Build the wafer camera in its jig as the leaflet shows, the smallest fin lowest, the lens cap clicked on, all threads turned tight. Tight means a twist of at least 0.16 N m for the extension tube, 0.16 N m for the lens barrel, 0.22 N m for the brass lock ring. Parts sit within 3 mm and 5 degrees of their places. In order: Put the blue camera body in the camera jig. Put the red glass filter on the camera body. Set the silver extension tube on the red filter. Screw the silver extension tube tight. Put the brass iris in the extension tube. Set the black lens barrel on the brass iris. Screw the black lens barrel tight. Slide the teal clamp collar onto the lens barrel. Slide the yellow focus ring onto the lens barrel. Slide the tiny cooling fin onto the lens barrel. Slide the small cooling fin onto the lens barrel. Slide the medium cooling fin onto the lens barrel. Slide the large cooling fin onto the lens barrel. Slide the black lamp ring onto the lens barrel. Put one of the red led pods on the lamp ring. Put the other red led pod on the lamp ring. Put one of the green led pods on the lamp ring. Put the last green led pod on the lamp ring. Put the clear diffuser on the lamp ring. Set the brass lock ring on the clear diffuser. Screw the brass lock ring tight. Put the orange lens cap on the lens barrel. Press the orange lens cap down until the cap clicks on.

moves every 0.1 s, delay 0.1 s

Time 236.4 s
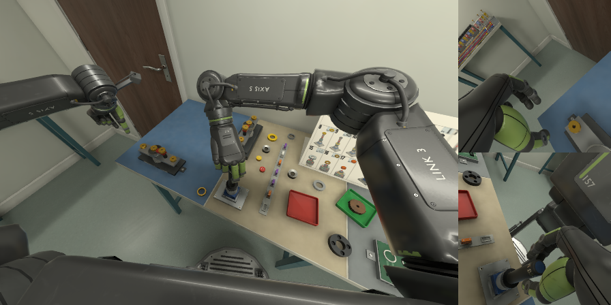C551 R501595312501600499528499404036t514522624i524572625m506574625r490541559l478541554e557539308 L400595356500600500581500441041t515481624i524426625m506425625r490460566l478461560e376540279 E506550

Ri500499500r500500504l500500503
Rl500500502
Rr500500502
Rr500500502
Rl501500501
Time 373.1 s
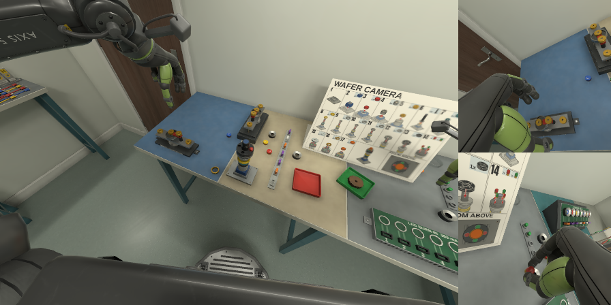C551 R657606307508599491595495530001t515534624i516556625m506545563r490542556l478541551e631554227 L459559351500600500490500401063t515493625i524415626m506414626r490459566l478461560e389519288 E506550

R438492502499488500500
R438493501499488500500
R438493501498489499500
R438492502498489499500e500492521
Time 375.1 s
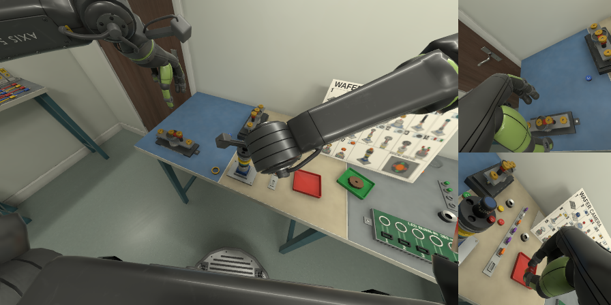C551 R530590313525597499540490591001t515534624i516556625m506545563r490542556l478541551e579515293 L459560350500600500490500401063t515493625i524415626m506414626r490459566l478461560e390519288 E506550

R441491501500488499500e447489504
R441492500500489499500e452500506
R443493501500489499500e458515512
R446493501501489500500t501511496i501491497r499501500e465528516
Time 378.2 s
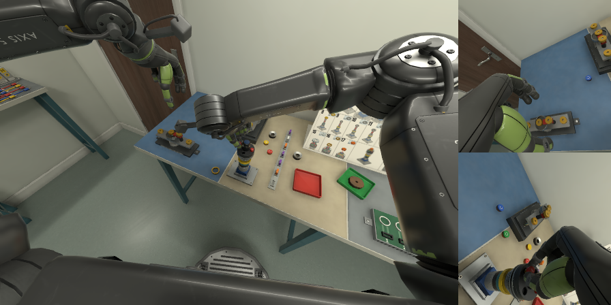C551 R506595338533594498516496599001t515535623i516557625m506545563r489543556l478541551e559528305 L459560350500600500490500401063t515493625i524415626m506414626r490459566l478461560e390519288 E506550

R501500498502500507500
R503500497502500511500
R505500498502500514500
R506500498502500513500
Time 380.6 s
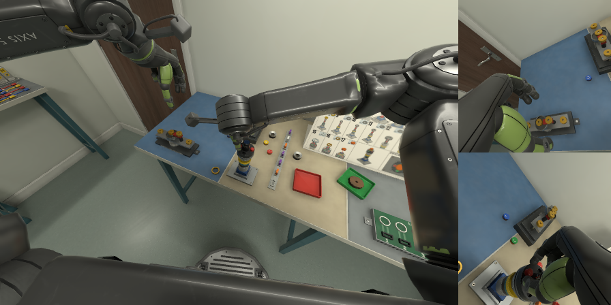C551 R507595338513599501517496599011t515527624i515562625m506545563r489543556l478541551e570530303 L459560350500600500490500401063t515493625i524415626m506414626r490459566l478461560e390519288 E506550

R491482499496500490500m500499504r500498506l500499503
R487481496494500489500t500501500m500499507r500499504l501498505
R488486495495500491500m500500505l501498504
R495493496m500500503r500500502l500500503
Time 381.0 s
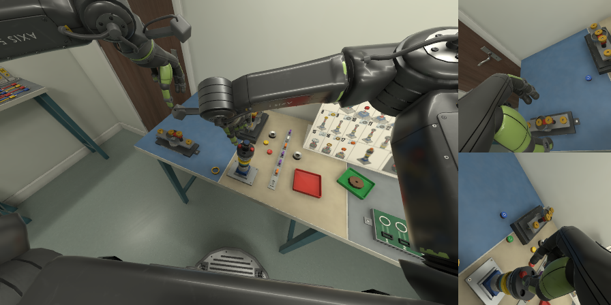C551 R503588338524597495517501599010t515529624i515565625m506543568r490541561l478540555e562526303 L459560350500600500490500401063t515493625i524415626m506414626r490459566l478461560e390519288 E506550

Rm500500502l500500502
R503499499500500500500m500500502r500500502
Rm500500502r500500502l501500501
R500499499m500500502r500500502l501500501
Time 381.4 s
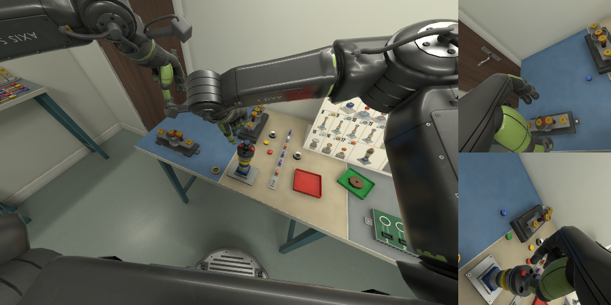C551 R502587337528596493517502599010t515529624i515564625m507543572r490541563l478539558e559525303 L459560350500600500490500401063t515493625i524415626m506414626r490459566l478461560e390519288 E506550

R503495499
R510488499500500501500r500499501
R527487499501499503500r500499501
R546493499501499504500
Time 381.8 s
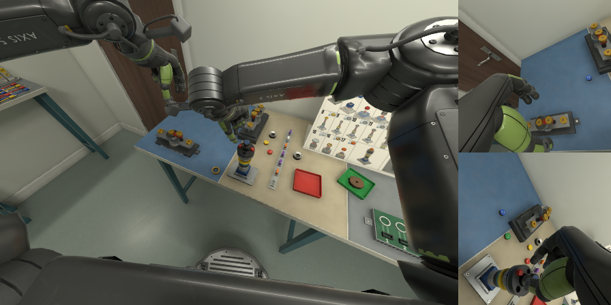C551 R504585337528596493517502599010t515529624i515564625m507543574r490541565l479539559e561524303 L459560350500600500490500401063t515493625i524415626m506414626r490459566l478461560e390519288 E506550

R559500500501499505500
R563504501501499506500
R562506500501499506500
R561506500501499505500
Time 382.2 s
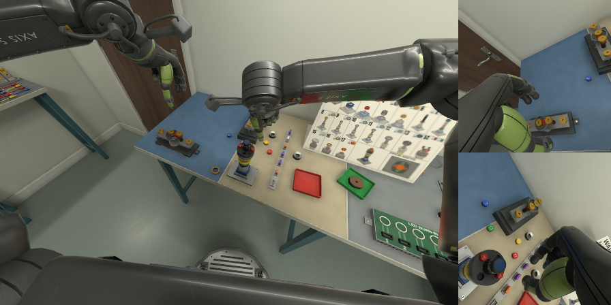C551 R529584338520598495514502599010t515529624i515564625m507543574r490540566l479539559e593527292 L459560350500600500490500401063t515493625i524415626m506414626r490459566l478461560e390519288 E506550

R561505500501499505500
R561505500501499506500
R561506500501499506500
R561508500501499506500e539520451
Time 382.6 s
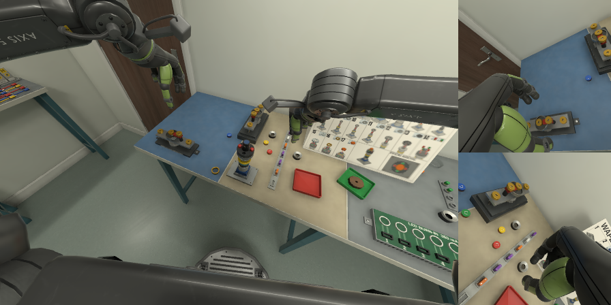C551 R555587338511599497513501599010t515529624i515564625m507543574r490540566l479539559e616536274 L459560350500600500490500401063t515493625i524415626m506414626r490459566l478461560e389519288 E506550

R555517501502499506500
R544532501502499505500
R528543499501499504500
R512544499501499504500
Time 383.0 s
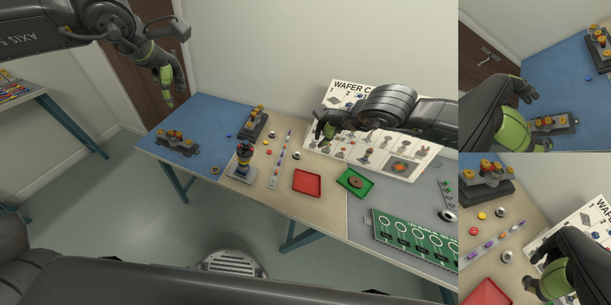C551 R575596339504600499511500599010t515529624i515564625m507543574r490540566l479539559e624543260 L459560350500600500490500401063t515493625i524415626m506414626r490459566l478461560e389519288 E506550

R502533499
R498515499
hold
R499498499
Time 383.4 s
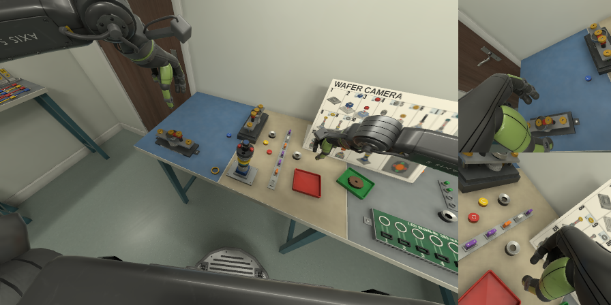C551 R578610338500600500510500600010t515529624i515564625m507543574r490540566l479539559e626549257 L459560350500600500490500401063t515493625i524415626m506414626r490459566l478461560e389519288 E506550

hold
B503500496
B512498486
B524495471
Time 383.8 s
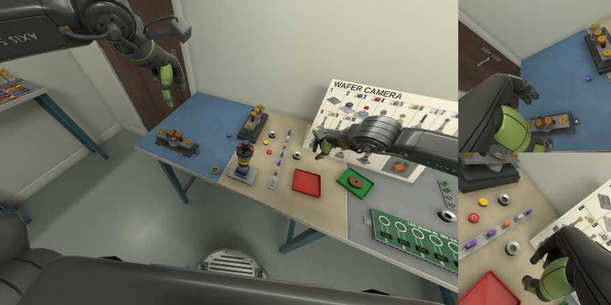C551 R578610339501600500510500600010t515529624i515564625m507543574r490540566l479539559e626549258 L459560350500600500490500401063t515493625i524415626m506414626r490459566l478461560e389519288 E506550

B535492457
R502503505499500501500 B544490447
R502502503 B549489441
B550488439
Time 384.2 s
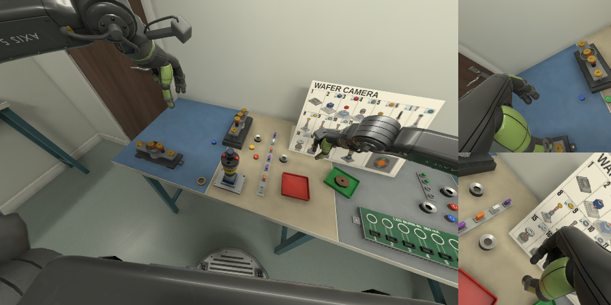C551 R578610339501600500510500600010t515529624i515564625m507543574r490540566l479539559e627549259 L459560351501600500490500401063t515493625i524415626m506414626r490459566l478461560e390519289 E506550

B547489442
B541490449
B532492460
B521495474
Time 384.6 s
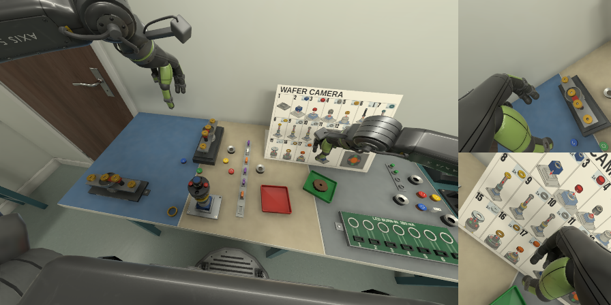C551 R578610338500600499510501600010t515529624i515564625m507543574r490540566l479539559e626549256 L459560350500600500490500401063t515493625i524415626m506414626r490459566l478461560e389519286 E506550

B509498488
hold
hold
hold
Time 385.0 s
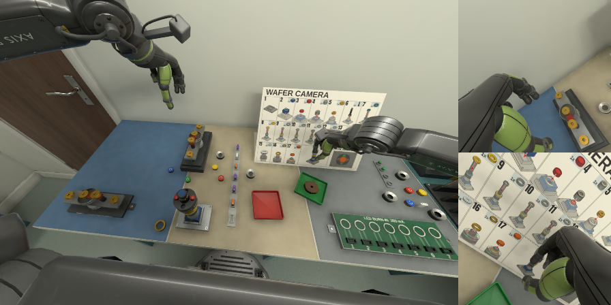C551 R578610337500600500510500600010t515529624i515564625m507543574r490540566l479539559e626549256 L459560349500600500490500401063t515493625i524415626m506414626r490459566l478461560e388519286 E506550

hold
hold
hold
hold
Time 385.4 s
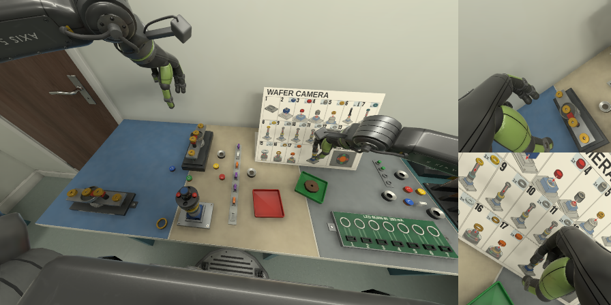C551 R578610339500600500510500600010t515529624i515564625m507543574r490540566l479539559e626549258 L459560351500600500490500401063t515493625i524415626m506414626r490459566l478461560e390519288 E506550

hold
hold
R511501499500505500500t500498500i500502500
R525503499500511500500
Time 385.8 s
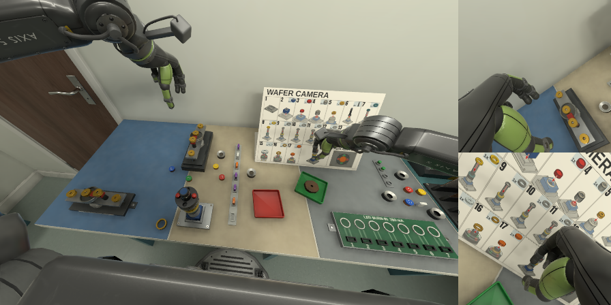C551 R578610338500600500510500600010t515529624i515564625m507543574r490540566l479539559e626549257 L459560350500600500490500401063t515493625i524415626m506414626r490459566l478461560e389519288 E506550

R541505498501518500500
R552506498501523499500
R558508497501526499500
R559508497501527499500
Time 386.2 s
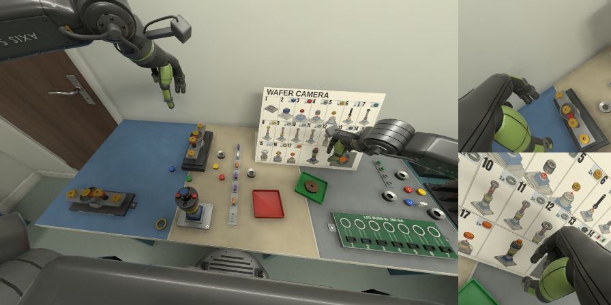C551 R597613338500600500539500592013t515527624i516566625m507543574r490540566l479539559e629552250 L459560350500600500490500401063t515493625i524415626m506414626r490459566l478461560e389519288 E506550

R559507498501527499500
R557507498501526499500
R558508498501527499500e499500501
R558508498501527499500e498499506
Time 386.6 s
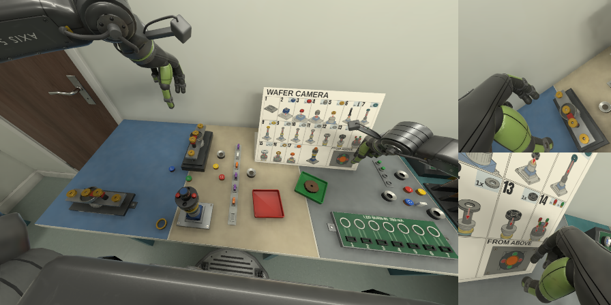C551 R623617337501600501572498569013t515527624i516566625m507543574r490540566l479539559e629553247 L459560350500600500490500401063t515493625i524415626m506414626r490459566l478461560e389519288 E506550

R558506498501526498500e498500510
R557507497500526498500e497502513
R548506498500522498500e496503516
R537504499500518499500e496502515
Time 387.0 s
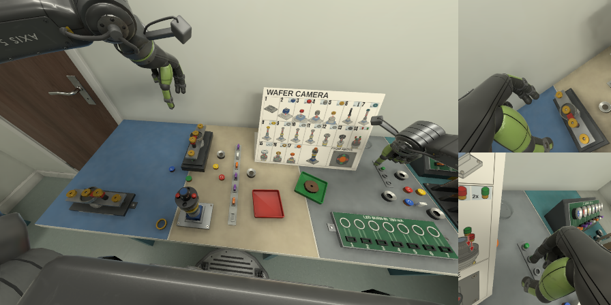C551 R649621336503600501593497536013t515527624i516566625m507543574r490540566l479539559e628554252 L459560350500600500490500401063t515493625i524415626m506414626r490459566l478461560e389519288 E506550

R520501499500510499500
hold
hold
hold
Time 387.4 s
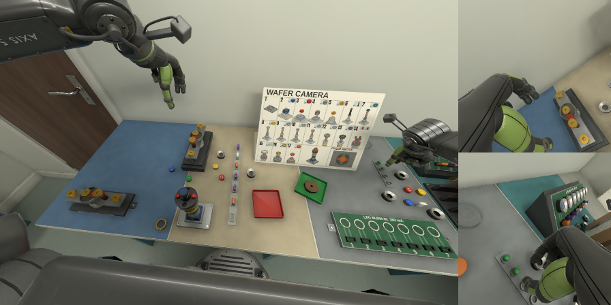C551 R656622335504600501597496525013t515527624i516566625m507543574r490540566l479539559e627554254 L459560350500600500490500401063t515493625i524415626m506414626r490459566l478461560e389519288 E506550

hold
hold
R498499500
R497498501
hold
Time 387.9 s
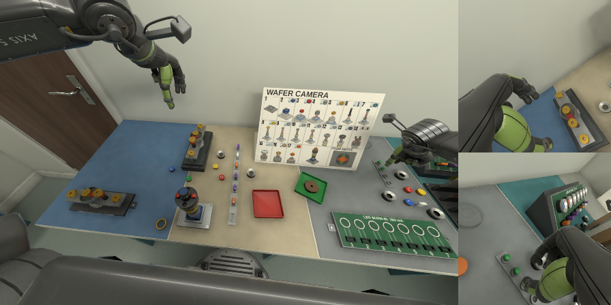C551 R656622335504600501597496525013t515527624i516566625m507543574r490540566l479539559e627554254 L459560350500600500490500401063t515493625i524415626m506414626r490459566l478461560e389519288 E506550

hold
hold
R501507501
R503515503
R503518503
